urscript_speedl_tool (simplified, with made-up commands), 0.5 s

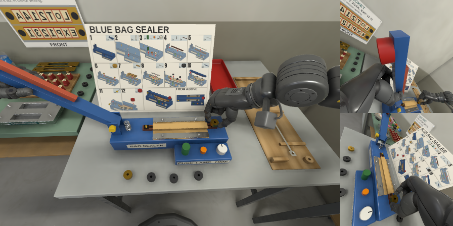R 142 357 264, 0 100 1, -79 -1 61, 11, tips 15 29 124, 15 64 126, 7 45 63, -10 43 56, -22 41 51. L -292 204 246, 98 17 4, 4 0 -100, 16, tips 14 -25 124, 15 -66 126, 6 -45 62, -10 -43 55, -22 -41 51. Base. Head -4 40. Camera 447, 1 77 64, 100 -1 0

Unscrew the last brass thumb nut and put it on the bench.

right: speedl(in_tool([0.000, -0.002, -0.001, 0.01, -0.01, 1.42]), a=5)
right: rq_move(207)
right: set_thumb([0.000, -0.008, 0.000])
right: set_index([0.000, 0.012, -0.001])
right: set_middle([0.000, -0.002, 0.010])
right: set_ring([0.000, -0.006, 0.007])
right: set_little([0.001, -0.004, 0.006])
left: speedl(in_tool([0.000, 0.001, 0.000, 0.00, 0.00, 0.00]), a=5)
left: rq_move(252)
left: set_thumb([0.000, 0.000, 0.000])
left: set_index([0.000, 0.000, 0.000])
left: set_middle([0.000, 0.000, 0.000])
left: set_ring([0.000, 0.000, 0.000])
left: set_little([0.000, 0.000, 0.000])
set_base([0.000, 0.000, 0.000])
set_head([0.00, 0.00])
